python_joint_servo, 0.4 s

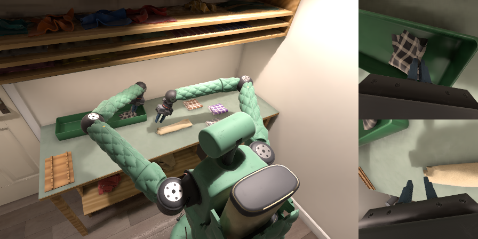R joints 104 34 -101 113 105 -56 -104, 681 60 101, 0 47 -89, -1 -89 -47, 29. L joints 101 28 -107 81 88 -95 -134, 915 175 55, 3 34 -94, -8 -94 -34, 6. Torso joints 456. Base. Camera -263 420 1045, 64 -36 -68, -45 -89 4
right.servo_j([1.806, 0.593, -1.755, 1.979, 1.832, -0.973, -1.811])
right.gripper.move(0.029)
left.servo_j([1.771, 0.485, -1.859, 1.413, 1.531, -1.655, -2.335])
left.gripper.move(0.006)
torso.move(0.456)
base.move(0.000, 0.000, 0.000)

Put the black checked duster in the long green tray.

left.servo_j([1.740, 0.485, -1.841, 1.412, 1.564, -1.588, -2.322])
left.gripper.move(0.007)
